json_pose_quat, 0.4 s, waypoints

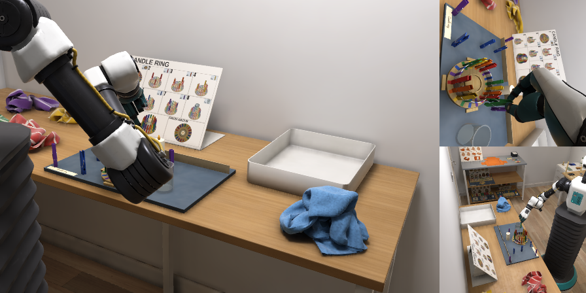R 383 -334 183, 19 -36 -92, 92 38 4, 0, tips 15 40 124, 17 56 125, 7 45 63, -11 42 56, -22 41 51. Base. Camera -810 -501 586, 93 -4 -36, -3 -100 3
{"arm": {"position": [0.383, -0.334, 0.183], "rotation": [0.182, 0.548, 0.811, -0.096], "gripper": 0.000, "thumb": [0.015, 0.040, 0.124], "index": [0.017, 0.056, 0.125], "middle": [0.007, 0.045, 0.063], "ring": [-0.011, 0.042, 0.056], "little": [-0.022, 0.041, 0.051]}, "base": [0.000, 0.000, 0.000]}

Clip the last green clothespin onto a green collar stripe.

{"arm": {"position": [0.379, -0.324, 0.181], "rotation": [0.182, 0.527, 0.826, -0.085], "thumb": [0.017, 0.051, 0.119], "index": [0.019, 0.043, 0.120], "little": [-0.021, 0.040, 0.052]}}
